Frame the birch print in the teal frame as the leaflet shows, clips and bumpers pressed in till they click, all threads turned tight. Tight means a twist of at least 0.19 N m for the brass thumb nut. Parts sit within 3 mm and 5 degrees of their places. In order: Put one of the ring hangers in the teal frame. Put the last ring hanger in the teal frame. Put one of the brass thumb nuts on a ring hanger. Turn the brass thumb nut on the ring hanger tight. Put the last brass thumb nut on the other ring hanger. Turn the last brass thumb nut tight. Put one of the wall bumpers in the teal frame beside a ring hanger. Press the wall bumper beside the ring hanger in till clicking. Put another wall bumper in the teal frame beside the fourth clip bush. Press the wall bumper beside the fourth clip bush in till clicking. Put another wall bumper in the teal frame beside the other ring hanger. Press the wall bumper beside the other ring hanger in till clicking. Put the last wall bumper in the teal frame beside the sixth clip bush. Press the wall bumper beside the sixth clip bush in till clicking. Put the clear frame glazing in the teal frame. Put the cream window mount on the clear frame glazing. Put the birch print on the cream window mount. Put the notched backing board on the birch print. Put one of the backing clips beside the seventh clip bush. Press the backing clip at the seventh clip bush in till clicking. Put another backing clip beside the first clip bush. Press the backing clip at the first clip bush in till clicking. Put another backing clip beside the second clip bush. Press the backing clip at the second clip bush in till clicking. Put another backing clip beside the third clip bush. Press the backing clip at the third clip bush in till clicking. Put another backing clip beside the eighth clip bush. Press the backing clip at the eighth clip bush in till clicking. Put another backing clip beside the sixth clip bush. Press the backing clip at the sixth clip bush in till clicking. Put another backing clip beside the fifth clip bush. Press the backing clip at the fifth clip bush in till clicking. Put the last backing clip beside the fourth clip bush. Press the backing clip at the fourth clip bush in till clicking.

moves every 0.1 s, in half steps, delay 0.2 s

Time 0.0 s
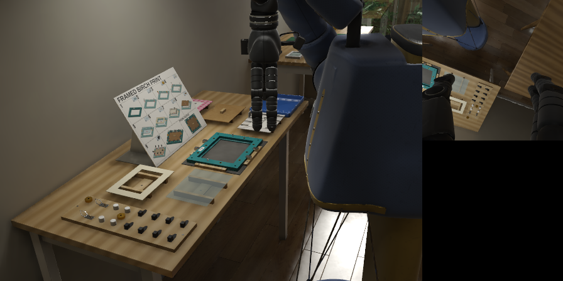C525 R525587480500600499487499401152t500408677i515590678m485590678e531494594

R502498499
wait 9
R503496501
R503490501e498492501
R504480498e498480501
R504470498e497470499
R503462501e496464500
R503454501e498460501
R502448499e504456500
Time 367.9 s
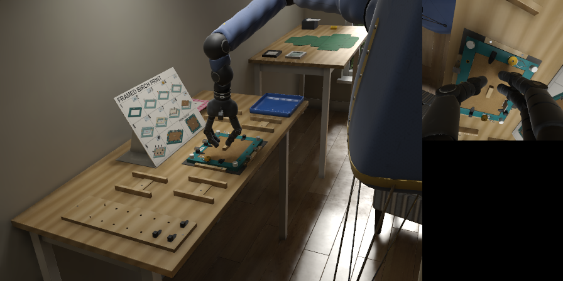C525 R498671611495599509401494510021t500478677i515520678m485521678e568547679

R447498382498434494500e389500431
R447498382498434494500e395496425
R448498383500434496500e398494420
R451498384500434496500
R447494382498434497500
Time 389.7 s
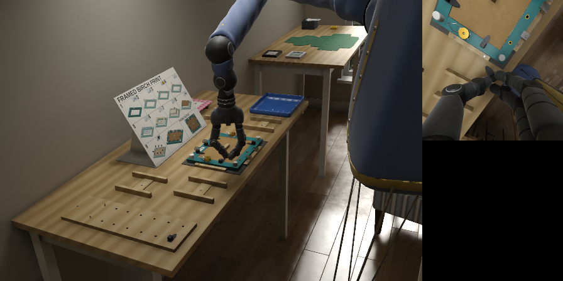C525 R506668587500600499600500507000t500487676i515514678m485505676e554535672

R556510597502458499500e628512546
R545520585500462500500e615536535
R531534559501472502500e587556525
R518542531503486501500e544552512
R508534512503494501500
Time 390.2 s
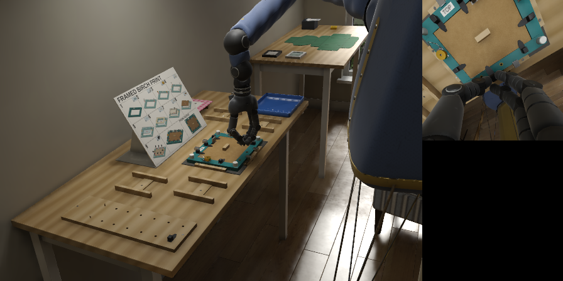C525 R521671615500600499589500546000t500487676i515514678m485505676e589539685

R502518499
R501506497
hold
hold
hold
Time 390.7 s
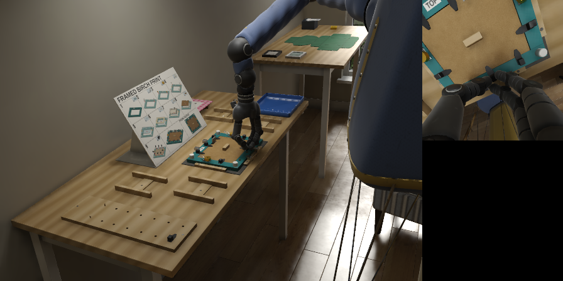C525 R523679620500600500585500553000t500487676i515514678m485505676e594546687

hold
hold
hold
R500496496
hold
R502496496
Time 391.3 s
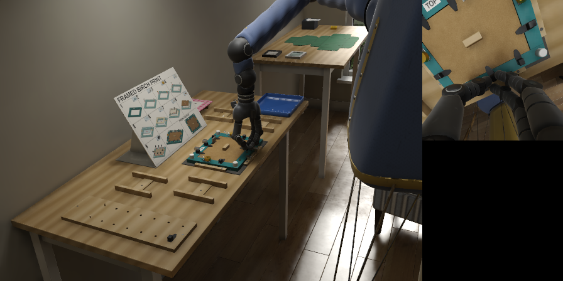C525 R523679620500600500585500552000t500487676i515514678m485505676e594546687

hold
hold
R502498499
R500502500499502498500
R500504500
R501504497502502499500
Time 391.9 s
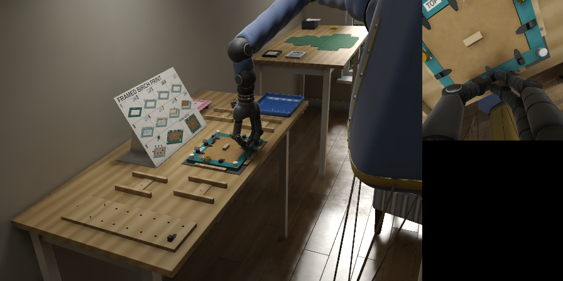C525 R523679620500600500585500553000t500487676i515514678m485505676e594546687

R502502496
R502502496
R501502497
R501502497
R501502497
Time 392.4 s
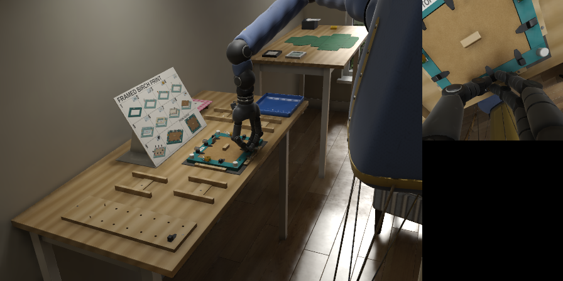C525 R523680620501600500586499551000t500487676i515514678m485505676e592547686

R501502497
R501502497
hold
R503500498
hold
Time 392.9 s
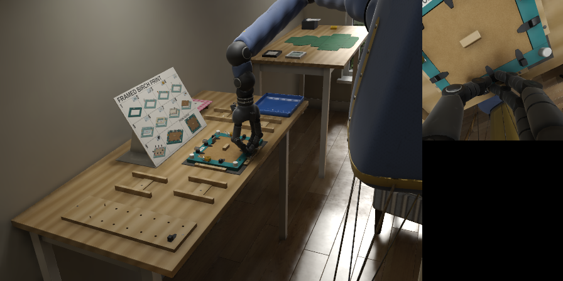C525 R523682620501600500586499551000t500487676i515513678m485505676e592547686

hold
Rt500498499i500499500
Ri500499500
R501498497t500497499i500499500
Rt500497499
Rt500497500
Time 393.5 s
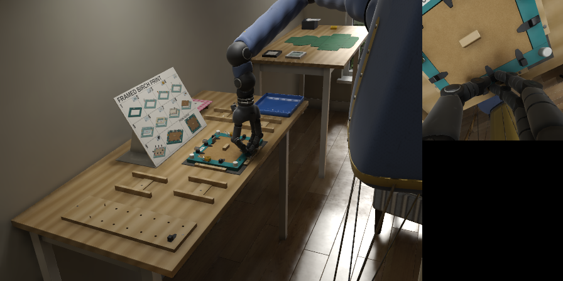C525 R523682620501600500586499551002t500485676i515513678m485505676e592547686

Rt500497501i500499500
hold
Rt500499501
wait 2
R501488497t500498500i500508499m500516501
R502480499i500509499m500516502
R503474498
